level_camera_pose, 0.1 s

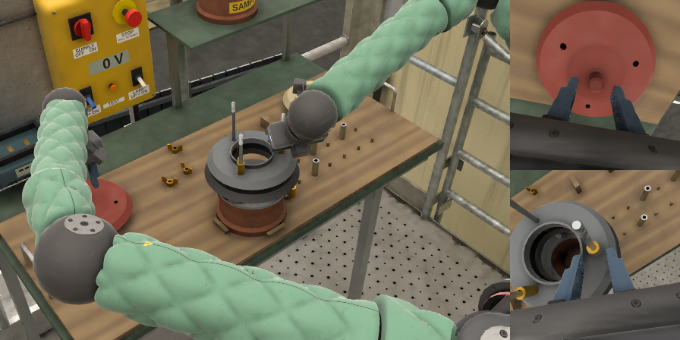R 73 830 1020, -18 81 56, 95 -1 32, 31. L -366 942 1009, 0 100 0, -77 0 -63, 44. Base. Camera 1043, 1 66 75, 100 -1 0
R518708505482581556595499532031 L409735502500600500423500437044 B500500500

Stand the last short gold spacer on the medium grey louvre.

R521706500475580555591500541031 L408735502
